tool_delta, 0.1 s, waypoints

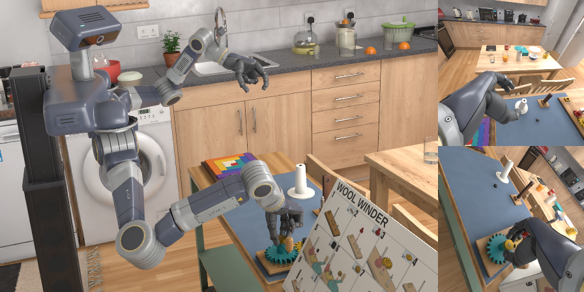R 107 695 1173, -1 100 0, 61 1 79, 26, tips 14 26 124, 24 67 125, 7 67 126, -10 41 64, -21 39 59. L 87 424 1657, 28 76 -59, -91 0 -42, 50, tips 15 -15 124, 24 -79 125, 6 -80 125, -10 -40 66, -22 -39 59. Base. Camera 782, -3 35 94, 100 7 0

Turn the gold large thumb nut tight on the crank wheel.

R500501501500500502493t501504500i500496500m500494499r500500502l501500500 L499500500500500500501t500500500r500500500l500500499 B499500500
